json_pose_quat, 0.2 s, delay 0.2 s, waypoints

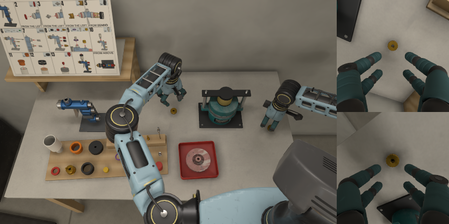R 494 -172 54, 0 -1 -100, -87 50 0, 39, tips 18 -28 131, 19 28 131, -19 28 131, -19 -28 131. L 583 237 101, -1 0 -100, -44 90 0, 39, tips 19 28 131, 19 -27 131, -19 -28 131, -19 28 131. Base. Camera -10 200 1032, 49 5 -87, 2 -100 -4
{"right": {"position": [0.494, -0.172, 0.054], "rotation": [0.001, 0.499, -0.866, 0.003], "gripper": 0.039, "thumb": [0.018, -0.028, 0.131], "index": [0.019, 0.028, 0.131], "middle": [-0.019, 0.028, 0.131], "ring": [-0.019, -0.028, 0.131]}, "left": {"position": [0.583, 0.237, 0.101], "rotation": [0.006, 0.225, -0.974, -0.001], "gripper": 0.039, "thumb": [0.019, 0.028, 0.131], "index": [0.019, -0.027, 0.131], "middle": [-0.019, -0.028, 0.131], "ring": [-0.019, 0.028, 0.131]}, "base": [0.000, 0.000, 0.000]}

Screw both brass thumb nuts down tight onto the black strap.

{"right": {"position": [0.493, -0.173, 0.054], "rotation": [0.000, 0.496, -0.869, 0.003]}, "left": {"position": [0.583, 0.243, 0.054], "rotation": [0.001, 0.253, -0.967, 0.000], "gripper": 0.040, "index": [0.019, -0.028, 0.131]}}
